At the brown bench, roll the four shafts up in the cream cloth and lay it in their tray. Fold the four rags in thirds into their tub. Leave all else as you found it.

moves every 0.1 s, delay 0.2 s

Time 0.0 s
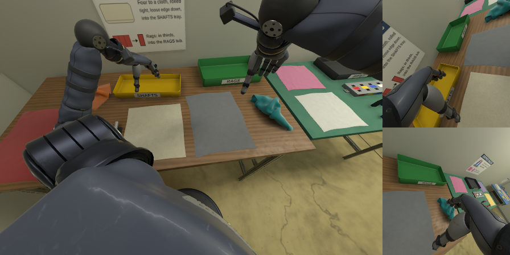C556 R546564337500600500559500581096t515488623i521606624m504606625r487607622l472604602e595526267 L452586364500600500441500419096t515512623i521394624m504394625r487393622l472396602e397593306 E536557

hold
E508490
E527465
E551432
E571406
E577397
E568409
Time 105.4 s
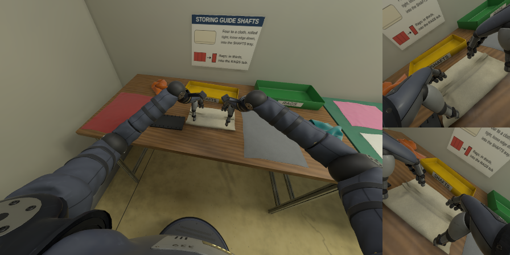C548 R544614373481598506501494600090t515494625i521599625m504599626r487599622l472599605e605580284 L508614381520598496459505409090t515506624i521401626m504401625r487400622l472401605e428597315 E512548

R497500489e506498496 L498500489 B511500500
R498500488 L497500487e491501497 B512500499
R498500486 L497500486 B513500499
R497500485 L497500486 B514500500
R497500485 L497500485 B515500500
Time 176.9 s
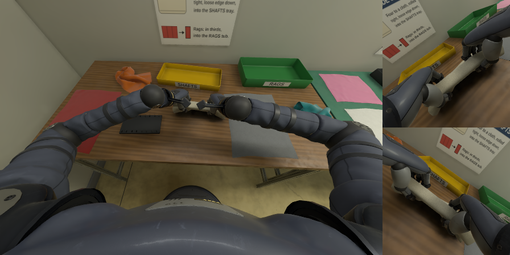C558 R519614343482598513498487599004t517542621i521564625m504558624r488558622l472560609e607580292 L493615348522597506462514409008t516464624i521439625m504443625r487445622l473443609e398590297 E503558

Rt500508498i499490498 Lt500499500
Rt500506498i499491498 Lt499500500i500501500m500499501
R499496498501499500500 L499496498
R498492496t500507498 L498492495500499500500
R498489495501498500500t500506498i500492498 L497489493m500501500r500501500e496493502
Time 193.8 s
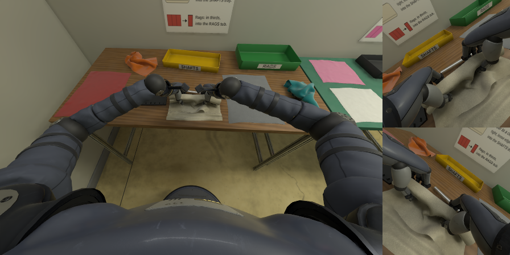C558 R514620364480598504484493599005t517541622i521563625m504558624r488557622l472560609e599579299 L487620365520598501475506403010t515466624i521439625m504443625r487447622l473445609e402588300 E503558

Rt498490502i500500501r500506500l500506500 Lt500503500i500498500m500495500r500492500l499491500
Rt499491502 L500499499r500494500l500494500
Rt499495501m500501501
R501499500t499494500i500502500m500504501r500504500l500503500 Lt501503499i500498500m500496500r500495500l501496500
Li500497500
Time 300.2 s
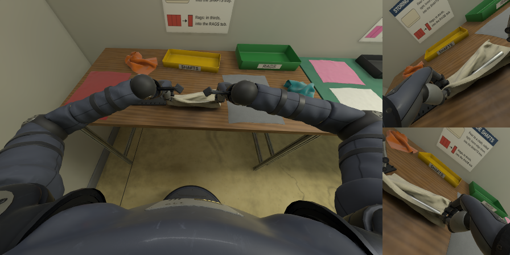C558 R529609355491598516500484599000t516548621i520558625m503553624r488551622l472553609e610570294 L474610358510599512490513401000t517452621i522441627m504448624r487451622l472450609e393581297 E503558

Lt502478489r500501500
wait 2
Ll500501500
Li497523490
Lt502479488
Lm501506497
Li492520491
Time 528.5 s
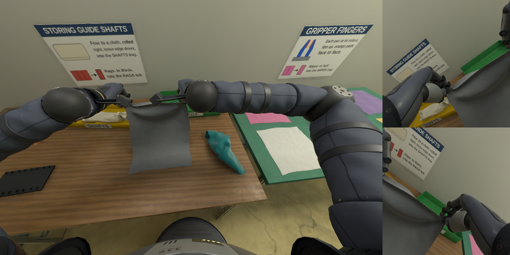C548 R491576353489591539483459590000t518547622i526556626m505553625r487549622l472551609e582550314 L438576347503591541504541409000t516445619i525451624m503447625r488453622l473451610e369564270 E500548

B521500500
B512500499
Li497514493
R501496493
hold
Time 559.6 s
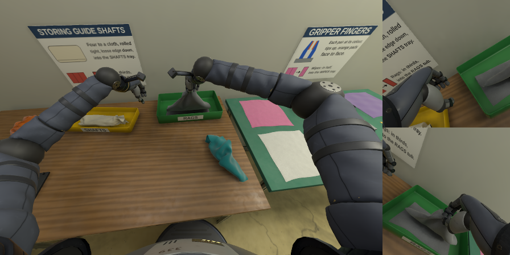C548 R496584388488597519480479596000t515545621i519557625m504556624r487552622l472554610e577547315 L437594386518597517510516402034t515478625i521429626m504428626r487428622l473426609e385573290 E500548

R501470498506493502500e510488496 L495487488502497490500
R500469497506493502500 L495488487502497490500t501502500i500498500m500498500r500498500l500498500
R501469497505493502500 L495487487502498491500
R500470497505492501500 L496487488502498491500t500502500r500498500l500498500
R501472496505491502500 L497487488501497489500r500499500
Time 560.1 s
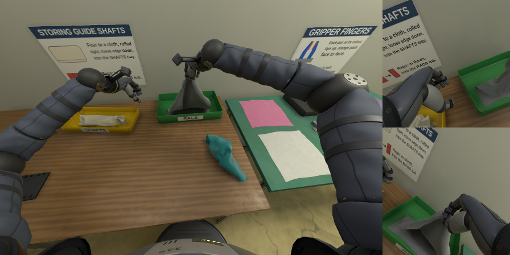C548 R496568387483595527469468590000t515545621i519557625m504556624r487552622l472554610e582541313 L435588379534591523517517403039t515480625i521426626m504426626r487426622l473424609e378573282 E500548

R500472495504490503500 L497488487501497488500i500499500m500499500r500499500
R500473494504490503500 L497487487501497488500t500501500l500499500
R500473494504489502500e508491495 L497487488501497488500t500501500i500498500m500499500r500499500l500499500
R500473494504489503500 L498487488501497488500
R500473494504489503500 L498487488501497488500t500502500m500499500r500499500l500499500
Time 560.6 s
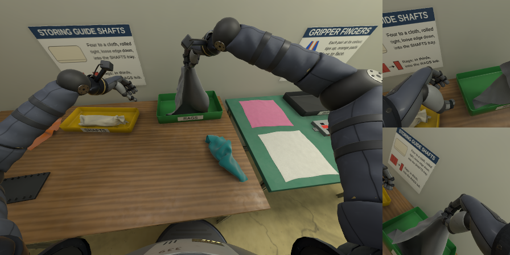C548 R495553385474591531454460580000t515545621i519557625m504556624r487552622l472554610e587538311 L434580373551582527526515405042t515482625i521425626m504425626r487424622l473422609e373573274 E500548

R500474494504489503500 L498487488501497489500r500499500e490493483
R500474494504489503500 L498487488501497489500i500499500m500498500r500499500l500498500
R500475493504490503500 L498488488501497488500r500499500
R499478493504490503500 L499488488501497488500t500501500i500499500r500499500
R499483493503488503500 L500489489501496488500r500499500
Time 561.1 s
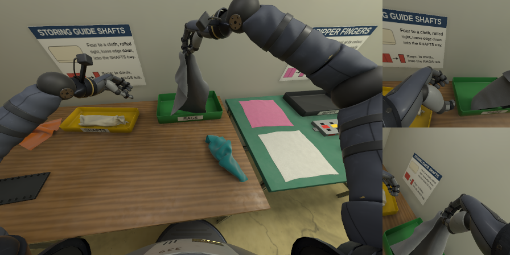C548 R495539381463587531442452566000t516545621i519557625m504556624r487552622l472554610e590537309 L434573367565569532535511407045t515483625i521423626m504423626r487423622l472420610e368570265 E500548

R498487492502487502500 L501490490502496488500t500501500i500499500r500499500l500499500
R498491491501487502500 L503491490502495488500r500499500
R497493489501487503500 L503491490503495488500t500501500i500499500m500499500r500499500
R497494490501487503500 L503492490503495488500
R497493490502487503500 L503491491503495488500t500501500i500499500m500499500r500499500l500499500
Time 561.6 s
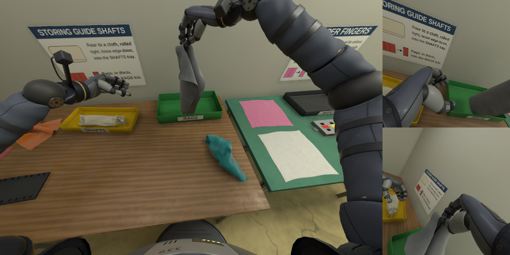C548 R493532376452584525431447549000t516545621i519557625m504556624r487552622l472554610e590540310 L435567361576551540544505410047t515484625i521422626m504422626r487421622l472419610e365568257 E500548

R496494490502487502500 L504491491502495488500
R496494491502488502500 L504492492502495489500
R498496494501492501500 L503495495502497493500
L501498498
hold
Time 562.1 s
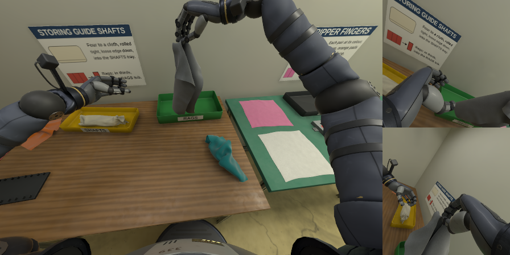C548 R491529372445582517425443532000t516545621i519557625m504556624r487552622l472554610e587545312 L437562358580534549552500415049t515485625i521421626m504421626r487421622l472418610e363567252 E500548

hold
hold
hold
L499501500
hold
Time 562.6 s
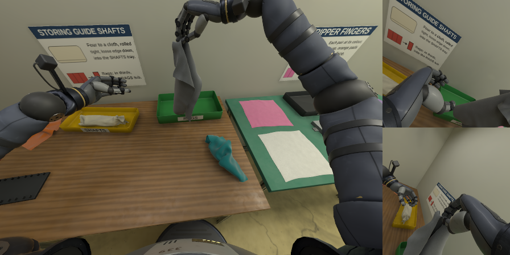C548 R491529372445582517425443532000t516545621i519557625m504556624r487552622l472554610e587545312 L437562358580534549552500415049t515485625i521421626m504421626r487421622l472418610e363567252 E500548

hold
hold
hold
E500489
E500467
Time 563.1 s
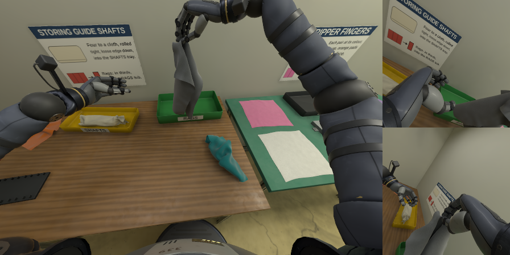C548 R491529372445582516425443532000t516545621i519557625m504556624r487552622l472554610e587545312 L437563358580534549552500415049t515485625i521421626m504421626r487421622l472418610e363567251 E500548

E500447
E500443
E500460
hold
hold
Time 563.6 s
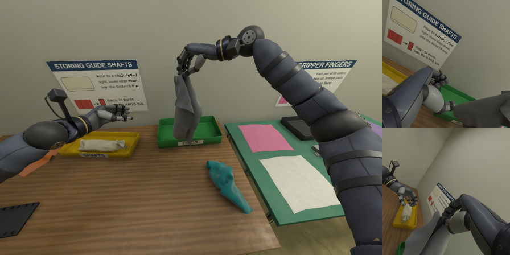C536 R492533369445582517425443533000t516545621i519557625m504556624r487552622l472554610e587549309 L437567356580534549552500414049t515485625i521421626m504421626r487421622l472418610e363571250 E500537

hold
hold
hold
hold
hold
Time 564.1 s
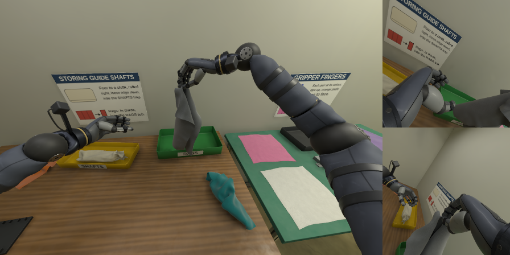C534 R492534369445582517425443533000t516545621i519557625m504556624r487552622l472554610e587550309 L437568356580534549552500414049t515485625i521421626m504421626r487421622l472418610e363572250 E500534

hold
hold
hold
hold
hold
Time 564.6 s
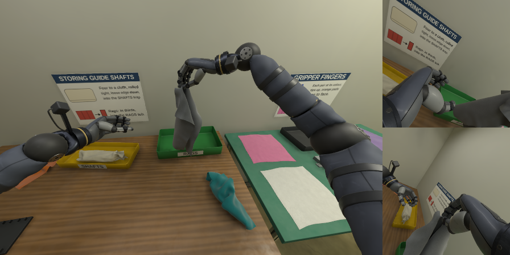C534 R492534369445582517425443533000t516545621i519557625m504556624r487552622l472554610e587550309 L437568356580534549552500414049t515485625i521421626m504421626r487421622l472418610e363572250 E500534

hold
hold
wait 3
R500500500500497500500 L509496500501503497500l500501500
R500500500500493500500 L519493499502506495500t500498500i500501500m500501500r500501500l500502500
R500500501500491500500 L523493499503507494500t500499500
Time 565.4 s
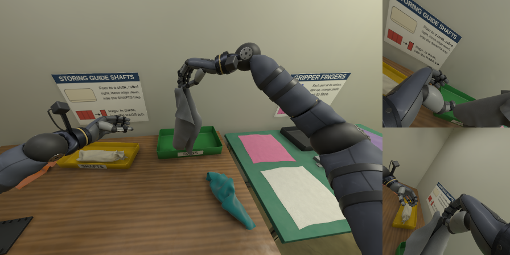C534 R492534369445582517425443532000t516545621i519557625m504556624r487552622l472554610e587550309 L437567356581534548551500414049t515485625i521421626m504421626r487421622l472418610e364573250 E500534

R500500502500491500500 L523493500503508494500t500499500r500502500l500502500
R500500501500491500500e489497504 L523492499503508493500t501494499i500504499m500502499
R500499500500491500500 L523492499503508493500t500498500i500503500m500503500r500502500l500502500
R500499500500491500500 L523493499503507493500t500494499i500504499m500503499r500502500
R500500500500491500500 L523493500503507494500t500501500i500501500m500502500
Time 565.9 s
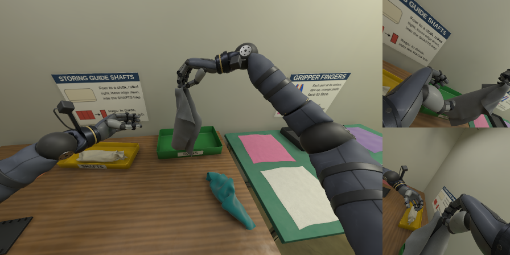C534 R492535369443582507420443520000t515545621i519557625m504556624r487552622l472554610e581550311 L450563355590521538539499408043t515481624i521424625m504423625r487422622l472421610e367579257 E500534

R500500501500492500500 L522494501502507495500t500501500e507506515
R501499501500493500500 L521495501501506496500t500501500m500499500r500501500l500501500
R500500500500494500500 L521496501501506496500m500501500
R500500500500494500500 L521497502501506497500m500500501r500501500l500501500
R500500501500494500500 L520497502501506497500t500496500i500502500m500502500r500501500
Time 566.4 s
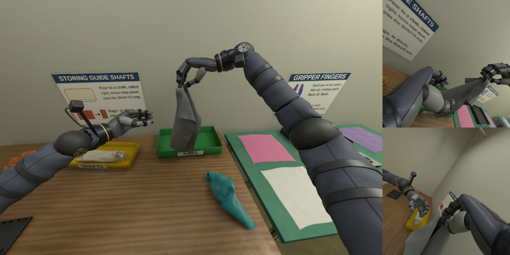C534 R492534369442582499419443508000t515545621i519557625m504556624r487552622l472554610e574549313 L462559354596511527527500404040t515481624i521426625m504425625r487424622l472423610e371584265 E500534

R500499501500494500500m500492497 L520497502501506497500t500501500i500499500m500501500r500501500l500501500
R500499500500493500500 L521496502501506496500t500496500i500502500m500502499r500501500
R500499500500494500500r500499500 L519497502501505497500t500501500i501500500m500501500
R500500500500496500500t504523489l500499500 L512498501500503498500i500501500
Lm500499500
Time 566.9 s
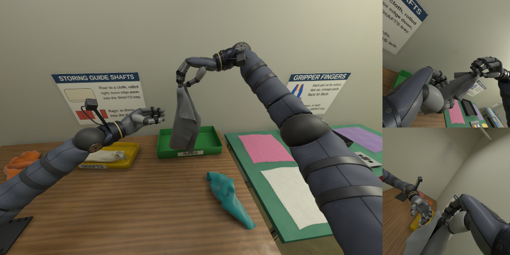C534 R492534369443582492418442498000t515545621i519557625m503556625r487552622l472554610e567546314 L473557355599505516516500401036t515478624i521427625m504427625r487426622l472424610e377588273 E500534

Rt504523488i501482493
Ri501481493
Rt503523488m501491496r500499500l500499500
Rt502523488i496481492
hold
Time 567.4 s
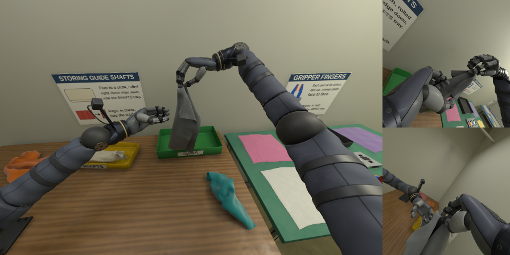C534 R492534369443582491418442496000t518546622i525557626m504553624r487551622l472553610e566545314 L475557355599504514514500401038t515479624i521427625m504426625r487426622l472424610e378588274 E500534

Rt502523488r500499500l500499500
Rt503523488
Ri498480492
hold
hold
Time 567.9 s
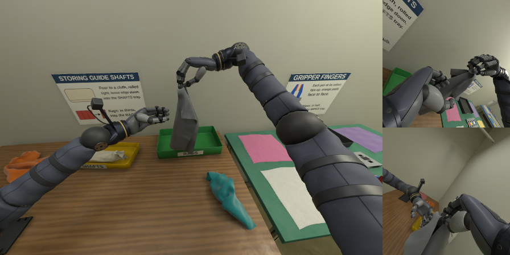C534 R492534369443582491418442496000t516546622i522557626m504553624r487550622l472552610e566545314 L475557355599504514514500401038t515479624i521427625m504426625r487426622l472424610e378588274 E500534

Rt503524487m501493497
Rr500499499
hold
Rl500499500
hold
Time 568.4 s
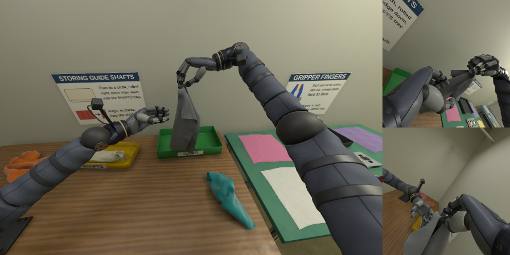C534 R492534369443582491418442496000t516546622i523557626m504552624r487549621l472551610e566545314 L475557355599504514514500401038t515479624i521427625m504426625r487426622l472424610e378588274 E500534

hold
hold
hold
hold
hold
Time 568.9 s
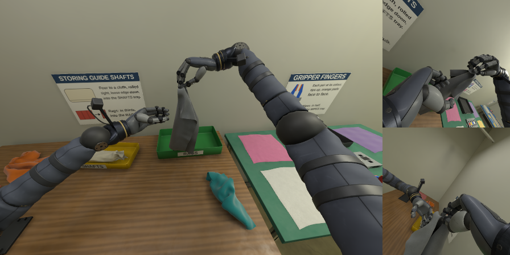C534 R492534369443582491418442496000t516546622i523557626m504552624r487549621l472550610e566545314 L475557355599504514514500401038t515479624i521427625m504426625r487426622l472424610e378588274 E500534

hold
hold
hold
hold
hold
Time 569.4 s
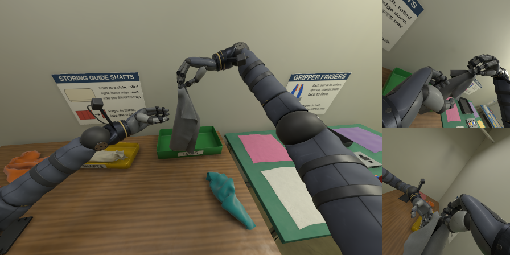C534 R492534369443582491418442496000t516546622i523557626m504552624r487549621l472550610e566545314 L475557355599504514514500401038t515479624i521427625m504426625r487426622l472424610e378588274 E500534

hold
hold
L506500498500496500500r500501500l500501500
L512501497500492500500t500496500i500502500m500501500l500502500
L515500497500490500500t500499500i500501500m500502500r500501500
L514500497500489500500t500494499i500503500r500502500
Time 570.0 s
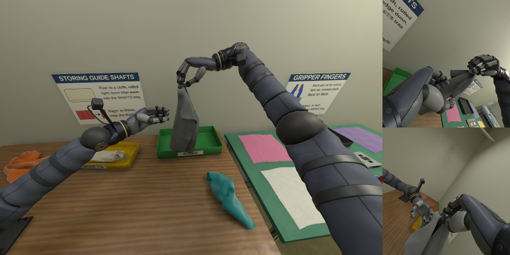C534 R492534369443582491418443496000t516546622i523557626m504552624r487549621l472550610e566545314 L477557355598504518518500402038t515479624i521427625m504426625r487426622l472424610e381593275 E500534

L514500496500489500500t500500501i500501500r500501500
L513500497500490500500t500496500i500502500r500501500l500501500
L513499500501492500500t500502500i500499500m500501500
L512500503500494500500t500501500i501500500m500500501r500501500
L512500504500494500500m500501500
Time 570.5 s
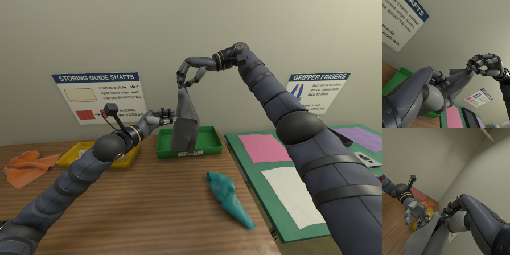C534 R492534369443582491418442496000t516546622i523557626m504552624r487549621l472550610e566545314 L484557354593504536536500407031t515475624i521430625m504428625r487428622l472426610e395605281 E500534

L512500504500494500500m500499500l500501500
L512500504500495500500m500501500
L511500504500495500500i499500500
L507500502
hold
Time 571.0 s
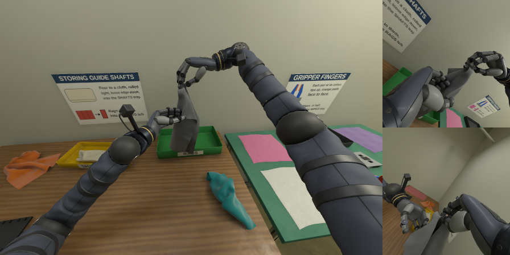C534 R492534369443582491418442496000t516546622i523557626m504552624r487549621l472550610e566545314 L490557357589504545545500411033t515477624i522429625m504429625r487429622l472427610e406609286 E500534

hold
hold
hold
hold
L501499500
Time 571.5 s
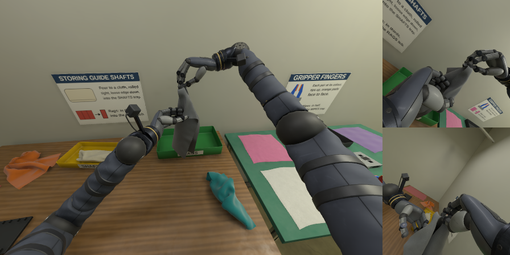C534 R492534369443582491418442496000t516546622i523557626m504552624r487549621l472550610e566545314 L491557357588504547547500412033t515477624i521429625m504429626r487429622l472427610e407610286 E500534

hold
hold
hold
hold
hold
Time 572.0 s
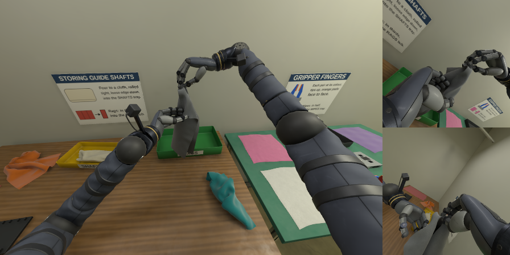C534 R492534369443582491418442496000t516546622i523557626m504552624r487549621l472550610e566545314 L491557357588504547547500412033t515477624i521429625m504429626r487429622l472427610e407609286 E500534

hold
hold
hold
hold
hold
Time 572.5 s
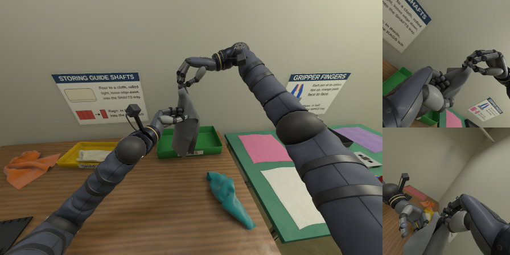C534 R492534369443582491418442496000t516546622i523557626m504552624r487549621l472550610e566545314 L491557357588504547547500412033t515477624i521429625m504429626r487429622l472427610e407609286 E500534

hold
hold
hold
hold
hold
hold
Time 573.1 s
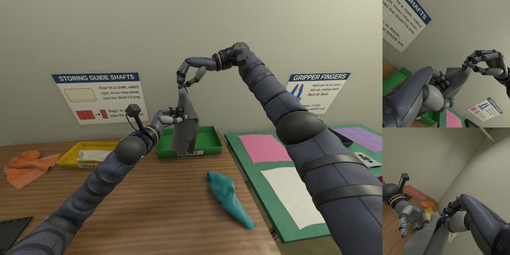C534 R492534369443582491418442496000t516546622i523557626m504552624r487549621l472550610e566545314 L491557357588504547547500412033t515477624i521429625m504429626r487429622l472427610e407609286 E500534

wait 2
L503500500500504500500t500499500m500501500r500505500l500505500e494495500
L506500500500507500500t501492498i500503499m500503499r500506500e492493501
L504500500500505500500t500497500i500503500m500504500r500503500l500503500e494495501
Lt500497500i500504500m500505500r500504500l500504500
Lt499499501m500504500
Lt500497500i500504500m500504500
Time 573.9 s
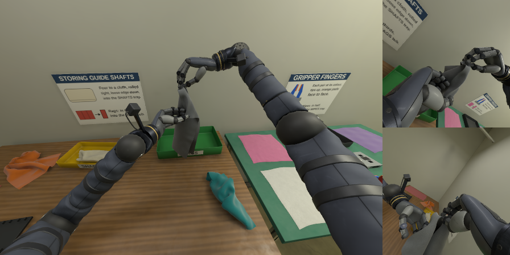C534 R492534369443582491418442497000t516546622i523557626m504552624r487549621l472550610e566545314 L493557357591504541541500409025t515472624i521432625m504433625r487434622l472432610e405607286 E500534

Lt500497500i500504500
Lt500499500i500502500m500501500r500501500l501501500
Lt501488497i500504499m500503499r500504500l500504500
Lt502478493i500510497m500506498
Lt502476491i500511496m500507497r500504500l500504500
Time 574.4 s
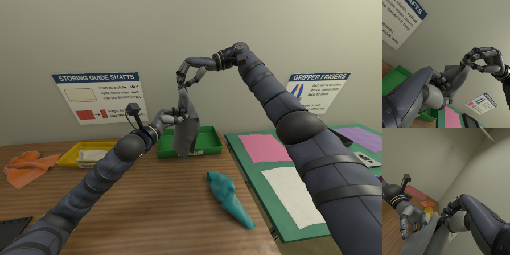C534 R492534369443582491418442496000t516546622i523557626m504552624r487549621l472550610e566545314 L493557357591504541541500409018t515470624i521437625m504437625r487437622l472435610e405607287 E500534

Lt502482492i500510497m500507498r500503500
Lt502483491i499511496m500506498l500503500
Lt502483492i499512496r500502500
Lt503482491i499513495m501505498r500502500l500502500
Lt503482491i500514495m501505498r500502500l500502500
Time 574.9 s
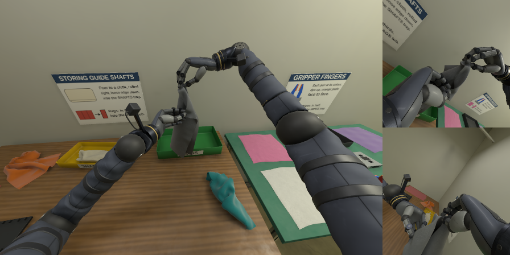C534 R492534369443582491418442496000t516546622i523557626m504552624r487549621l472550610e566545314 L493557357591504541541500409000t516455620i521441624m504444623r487443622l472441610e405607287 E500534

Lt503481491i500515495m501506498r500502500
Lm500506498
Lr500502500l500501500
Lt503480490i498516494m500507498l500502500
L496498498500502500500r500502500
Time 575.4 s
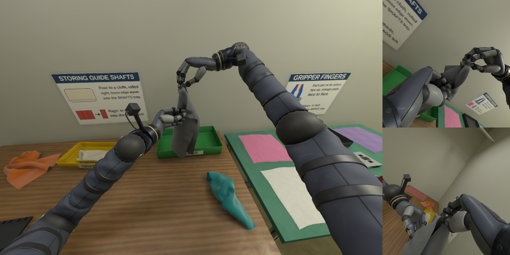C534 R492534369443582491418442496000t516546622i523557626m504552624r487549621l472550610e566545314 L493557357591504541541500409000t516454620i522441625m504444624r487445622l472443610e405607287 E500534

L491497495500504501500m500508497
L488496493499505502500t503479489i499517493l501501500
L488496493499505502500r500501500
L489496493500505501500
L490496494500504501500l500501500
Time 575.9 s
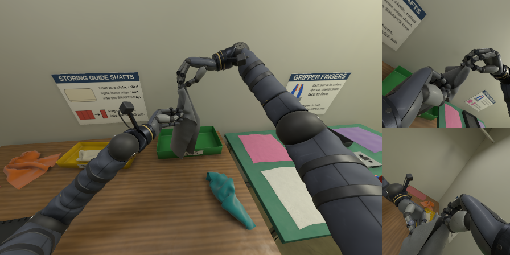C534 R492534369443582491418442496000t516546622i523557626m504552624r487549621l472550610e566545314 L489556355593506536536500407000t515454621i521441625m503446624r487447622l472445610e397603284 E500534

L493498496499503501500
hold
hold
hold
hold
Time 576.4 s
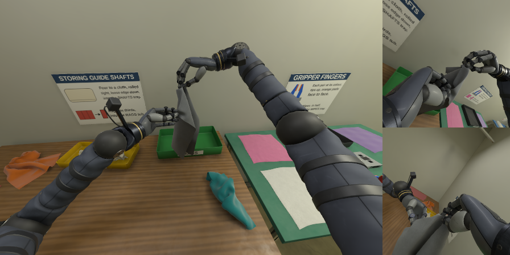C534 R492534369443582491418442496000t516546622i523557626m504552624r487549621l472550610e566545314 L486555353595507531531500405000t516454621i522441625m503446624r487448622l473446610e392600282 E500534

hold
hold
hold
hold
hold
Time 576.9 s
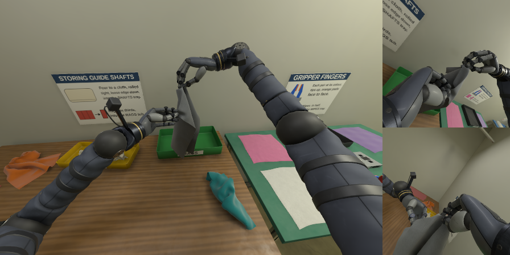C534 R492534369443582491418442496000t516546622i523557626m504552624r487549621l472550610e566545314 L486555353595507531531500405000t516454621i522441625m503446624r487448622l473446610e392600282 E500534

hold
hold
hold
hold
hold
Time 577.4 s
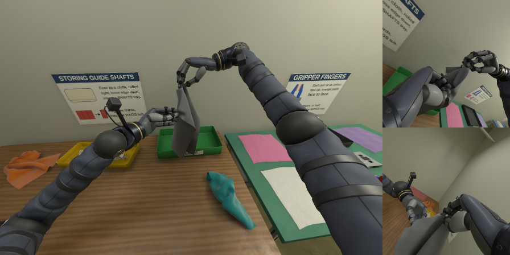C534 R492534369443582491418442496000t516546622i523557626m504552624r487549621l472550610e566545314 L486555353595507531531500405000t516454621i522441625m503446624r487448622l473446610e392600282 E500534

hold
hold
hold
hold
hold
hold
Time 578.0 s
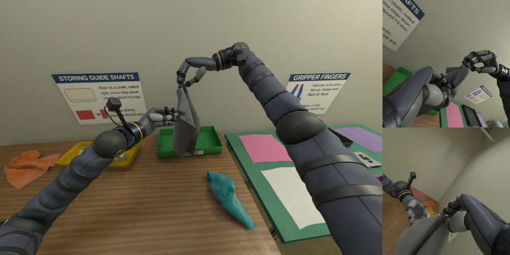C534 R492534369443582491418442496000t516546622i523557626m504552624r487549621l472550610e566545314 L486555353595507531531500405000t516454621i522441625m503446624r487448622l473446610e392600282 E500534

hold
hold
hold
hold
hold
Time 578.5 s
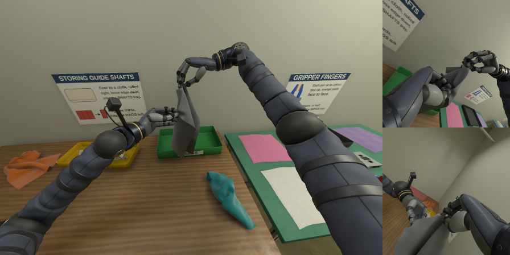C534 R492534369443582491418442496000t516546622i523557626m504552624r487549621l472550610e566545314 L486555353595507531531500405000t516454621i522441625m503446624r487448622l473446610e392600282 E500534

L499498500501500501500
L493491503501501505500
L486483506500502509500
L482479507500503511500
L482479506501503512500
L484480505501503512500e485466502
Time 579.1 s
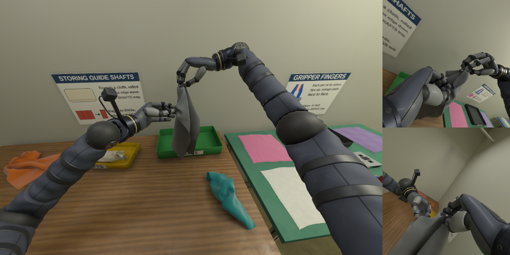C534 R492534369443582491418442496000t516546622i523557626m504552624r487549621l472550610e566545314 L481550355594517529528503404000t515454621i522441625m503446624r487448622l473446610e387590284 E500534

L486483505501502511500
R500500500500501500500t501516492i498486494m501497498r500503501l500503500 L490488504500501507500
Rt500502499i498494497m501502500r500507501l500506500 L494493502
R500500500500501500500t499483502i498510499m500512501r499518500l500516500
R501500499500502500500t498488502i498502499m500506501r500508500l500506500 L499498500
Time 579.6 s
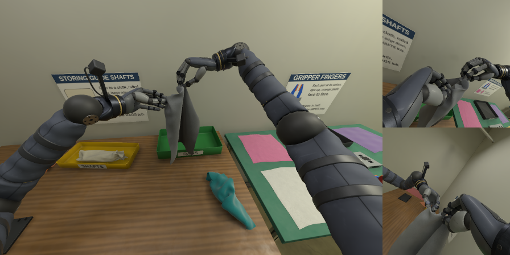C534 R492534369443582491418442497000t516546622i523557626m504553624r487552622l472553609e566546314 L474543357591531526524508403000t515454621i522441625m503446624r487448622l473446610e382579285 E500534

R503500499t498479502i499509499m500514501r501508499l501509500 L500497499
R507499500499502500500t500492501i500503500m500505501r501503500 L500495499501500501500
R513497501497505500500t500489500i500511500m500511500r501510500l500512500 L498491498502501504500
R519496502496509501500t500498500i500504500m500503500r500506500l500507500 L497487497503502507500
R524495502495510501500t500491500i500510500m500509500r500511500l500511500 L497483496504502508500
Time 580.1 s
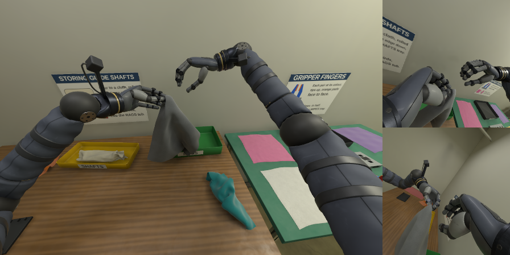C534 R495534369443582493418443502027t515526624i521567625m504567625r488566621l472568610e571547313 L474541357591533526524510403000t515454621i522441625m503446624r487448622l473446610e382577285 E500534

R527495501495510501500t500497500i500503500m500503500r500504500l500504499e529502493 L497481495504502508500
R526497501495511501500t500494500i500506500m500506500r500507500l500506499 L497481495504502509500
R524500500495511501500t500496500 L497482496503502509500
R521505499492510501500 L498483496503501507500
R519509498490509502500 L498484497503501506500
